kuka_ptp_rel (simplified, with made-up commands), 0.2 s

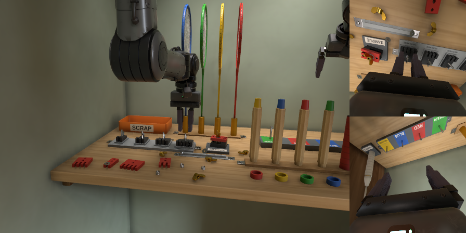R joints -2 18 1 123 -69 -79 88, 461 -256 268, 57 -8 -82, 16 99 2, 94. L joints -3 0 -5 93 -7 -91 12, 416 205 81, 0 0 -100, 0 100 0, 23. Torso joints 533. Base. Camera -450 80 318, 96 18 -22, 19 -98 1

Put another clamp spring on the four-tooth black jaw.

R: PTP_REL {A1 0.05, A2 0.02, A3 -0.05, A4 -0.03, A5 0.04, A6 0.00, A7 0.01}
L: PTP_REL {A1 -6.82, A2 1.02, A3 -1.49, A4 5.50, A5 0.45, A6 1.41, A7 1.15}
L: GRIP(27.0)
